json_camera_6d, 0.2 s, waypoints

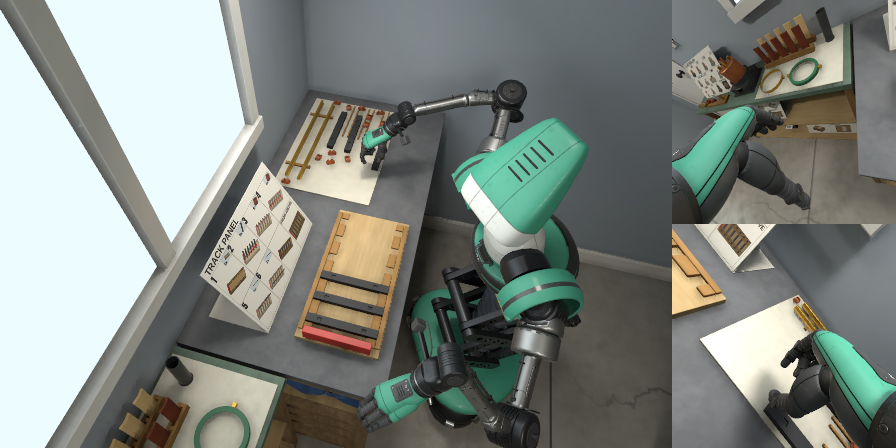R 129 -229 1611, 0 60 80, -100 6 -5, 22, tips 15 21 124, 15 72 125, 6 43 74, -10 40 66, -22 39 59. L 112 393 981, -1 60 80, 95 -24 19, 96, tips 15 12 123, 21 -106 124, 4 -106 125, -13 -107 122, -28 -104 102. Base. Camera 2046, 0 -60 -80
{"right": {"position": [0.129, -0.229, 1.611], "rotation": [0.080, 0.798, -0.598, -0.997, 0.062, -0.050], "gripper": 0.022, "thumb": [0.015, 0.021, 0.124], "index": [0.015, 0.072, 0.125], "middle": [0.006, 0.043, 0.074], "ring": [-0.010, 0.040, 0.066], "little": [-0.022, 0.039, 0.059]}, "left": {"position": [0.112, 0.393, 0.981], "rotation": [-0.304, -0.765, 0.567, 0.953, -0.239, 0.189], "gripper": 0.096, "thumb": [0.015, 0.012, 0.123], "index": [0.021, -0.106, 0.124], "middle": [0.004, -0.106, 0.125], "ring": [-0.013, -0.107, 0.122], "little": [-0.028, -0.104, 0.102]}, "base": [0.000, 0.000, 0.000]}

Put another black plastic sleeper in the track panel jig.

{"right": {"position": [0.170, -0.317, 1.686], "rotation": [-0.240, 0.780, -0.578, -0.971, -0.189, 0.147], "gripper": 0.021, "thumb": [0.015, 0.021, 0.124], "index": [0.015, 0.073, 0.125], "middle": [0.007, 0.044, 0.074], "ring": [-0.010, 0.040, 0.066], "little": [-0.022, 0.039, 0.059]}, "left": {"position": [0.112, 0.393, 0.981], "rotation": [-0.298, -0.766, 0.569, 0.955, -0.235, 0.183], "gripper": 0.096, "thumb": [0.015, 0.012, 0.123], "index": [0.021, -0.106, 0.124], "middle": [0.004, -0.106, 0.125], "ring": [-0.013, -0.107, 0.122], "little": [-0.028, -0.104, 0.102]}, "base": [0.000, 0.000, 0.000]}
